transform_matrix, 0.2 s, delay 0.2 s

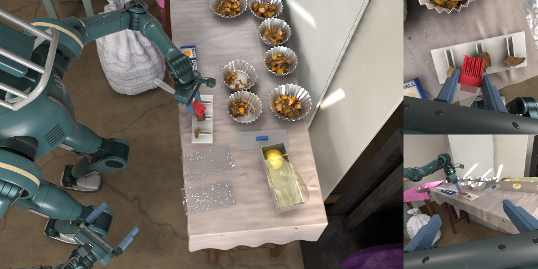R 340 -237 150, 46 89 -7, 89 -46 7, 110. L 477 223 48, 22 -6 -97, -27 -96 0, 40. Base. Camera 620 -572 1471, -6 43 -90, 99 17 1
right matrix: -0.027 0.888 0.460 0.340 0.093 -0.455 0.885 -0.237 0.995 0.067 -0.070 0.150; gripper: 0.110
left matrix: 0.939 -0.267 0.216 0.477 -0.261 -0.964 -0.060 0.223 0.225 0.000 -0.974 0.048; gripper: 0.040
base: 0.000 0.000 0.000

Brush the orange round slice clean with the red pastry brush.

left matrix: 0.938 -0.269 0.219 0.466 -0.263 -0.963 -0.059 0.198 0.226 -0.002 -0.974 0.048; gripper: 0.030
